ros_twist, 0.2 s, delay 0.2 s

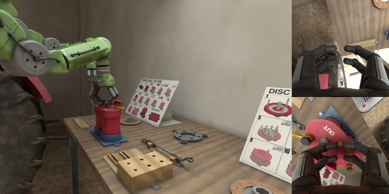R 467 29 957, 9 10 -99, -75 66 0, 14, tips 18 -15 131, 18 15 131, -18 14 130, -18 -15 131. L 529 458 1032, 0 0 -100, -24 -97 0, 15, tips 19 15 131, 18 -16 131, -18 -15 131, -18 16 131. Base. Camera 195 -734 1109, 54 83 -14, 84 -54 2

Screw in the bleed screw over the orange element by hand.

right_twist: {linear: {x: -0.038, y: -0.001, z: -0.003}, angular: {x: 0.00, y: 0.02, z: 2.19}}
right_gripper: {position: 0.014}
right_thumb: {thumb_x: 0.000, thumb_y: 0.000, thumb_z: 0.000}
right_index: {index_x: 0.000, index_y: 0.000, index_z: 0.000}
right_middle: {middle_x: 0.000, middle_y: 0.000, middle_z: 0.000}
right_ring: {ring_x: 0.000, ring_y: 0.000, ring_z: 0.000}
left_twist: {linear: {x: 0.000, y: 0.000, z: 0.000}, angular: {x: 0.00, y: 0.00, z: 0.00}}
left_gripper: {position: 0.015}
left_thumb: {thumb_x: 0.000, thumb_y: 0.000, thumb_z: 0.000}
left_index: {index_x: 0.000, index_y: 0.000, index_z: 0.000}
left_middle: {middle_x: 0.000, middle_y: 0.000, middle_z: 0.000}
left_ring: {ring_x: 0.000, ring_y: 0.000, ring_z: 0.000}
cmd_vel: {linear: {x: 0.000, y: 0.000}, angular: {z: 0.00}}
